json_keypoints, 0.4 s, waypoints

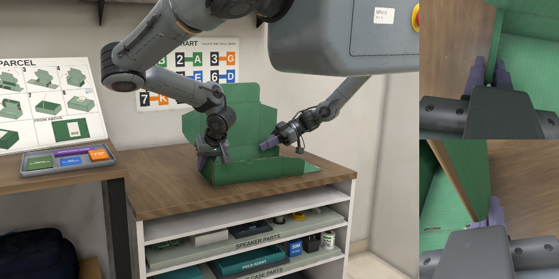R 516 -195 66, 19 90 -38, 98 -18 7, 6. L 501 54 41, 55 -1 -83, -20 -97 -12, 17. Base. Camera -471 575 414, 84 -47 -25, -49 -87 -1
{"right": {"points": [492.7, -303.2, 112.5, 503.1, -192.5, 65.4, 528.6, -197.2, 67.3]}, "left": {"points": [434.2, 54.7, 140.6, 497.0, 35.4, 38.5, 504.3, 71.8, 42.9]}, "base": [0.0, 0.0, 0.000]}

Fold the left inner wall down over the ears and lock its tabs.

{"right": {"points": [492.1, -300.2, 112.3, 504.9, -189.9, 65.7, 524.5, -193.4, 67.2]}, "left": {"points": [434.1, 54.0, 127.9, 497.4, 37.0, 25.9, 504.3, 71.4, 30.5]}}
